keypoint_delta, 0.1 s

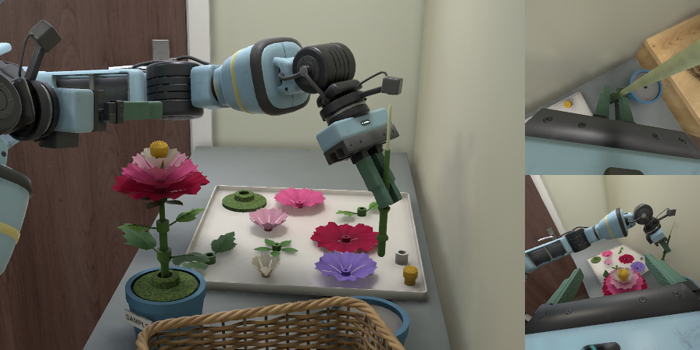R -183 268 955, 56 21 80, 83 -10 -55, 110. L 177 417 1025, 42 78 -46, -73 0 -68, 10. Camera 619, 0 35 94, 100 0 0

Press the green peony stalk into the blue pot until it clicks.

R500500500 L489499450492500497488500487
